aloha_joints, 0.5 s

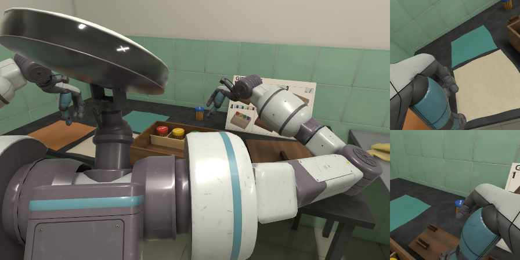R joints 95 66 -41 111 71 -56 55, 811 -290 941, 21 53 -82, 98 -11 18, 51, tips 21 9 153, 22 107 155, 9 54 93. L joints 121 69 -61 124 75 -83 42, 681 277 958, 0 0 -100, -98 20 0, 48, tips 21 -24 153, 30 -92 154, 6 -92 154. Torso joints 226. Base. Camera -237 -115 1334, 90 -9 -43, -9 -100 3
[2.120, 1.200, -1.060, 2.169, 1.310, -1.444, 0.739, 0.40, 0.021, -0.024, 0.153, 0.030, -0.092, 0.154, 0.006, -0.092, 0.154, 1.660, 1.155, -0.708, 1.942, 1.236, -0.976, 0.957, 0.43, 0.021, 0.009, 0.153, 0.022, 0.107, 0.155, 0.009, 0.054, 0.093, 0.226, 0.000, 0.000, 0.000]

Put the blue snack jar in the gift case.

[2.118, 1.201, -1.060, 2.169, 1.310, -1.442, 0.739, 0.40, 0.021, -0.023, 0.153, 0.030, -0.092, 0.154, 0.006, -0.092, 0.154, 1.865, 1.060, -0.908, 1.932, 1.096, -0.958, 0.860, 0.43, 0.021, 0.009, 0.153, 0.022, 0.107, 0.155, 0.009, 0.054, 0.093, 0.227, 0.000, 0.000, 0.000]
